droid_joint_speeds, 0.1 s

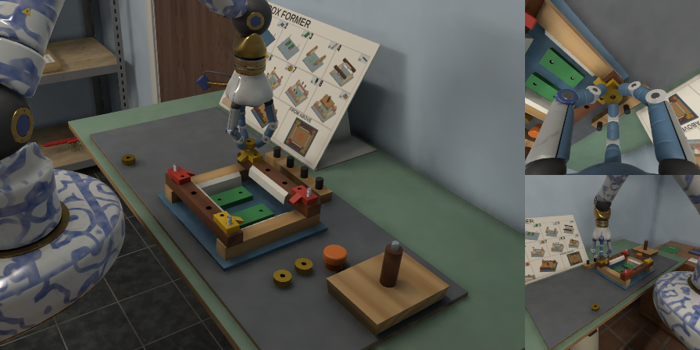R joints -45 42 -47 101 39 54 -37, 525 94 103, 1 2 -100, 95 32 1, 22, tips 0 -18 146, 16 9 146, -17 12 146. Torso joints 580. Base. Camera 1 -744 609, 48 71 -51, 84 -54 3

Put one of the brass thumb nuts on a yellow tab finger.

[-0.21, 0.20, -0.38, -0.01, 0.35, 0.19, 1.84, 0.95, 0.000, 0.000, 0.000, 0.000, 0.000, 0.000, 0.000, 0.000, 0.000, -0.001, 0.000, 0.000, 0.00]
